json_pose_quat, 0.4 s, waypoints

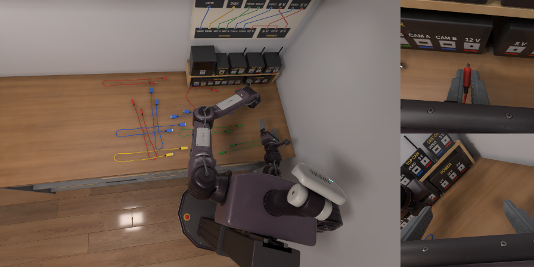R 509 -104 89, 96 10 -27, -6 -84 -53, 110. L 713 88 49, 66 24 -71, 34 -94 -1, 11. Base. Camera -25 309 1149, 34 -4 -94, 22 -97 12
{"right": {"position": [0.509, -0.104, 0.089], "rotation": [0.204, -0.775, 0.190, -0.567], "gripper": 0.110}, "left": {"position": [0.713, 0.088, 0.049], "rotation": [0.068, -0.911, -0.156, -0.375], "gripper": 0.011}, "base": [0.000, 0.000, 0.000]}

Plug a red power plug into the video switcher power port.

{"right": {"position": [0.508, -0.103, 0.089]}, "left": {"position": [0.735, 0.092, 0.043], "rotation": [0.067, -0.910, -0.153, -0.378], "gripper": 0.000}}
